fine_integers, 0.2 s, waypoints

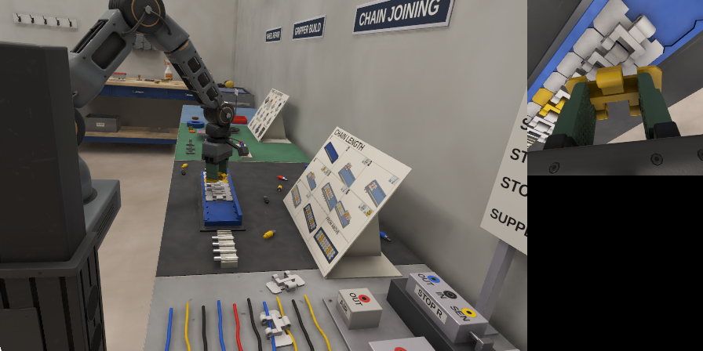R 304 -364 100, 0 0 -100, -82 57 -1, 42. Base. Camera -705 -313 456, 93 -18 -33, -17 -98 8
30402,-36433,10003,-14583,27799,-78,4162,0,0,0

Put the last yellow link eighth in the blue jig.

27680,-36599,9692,-9976,29830,-88,3168,1,0,1
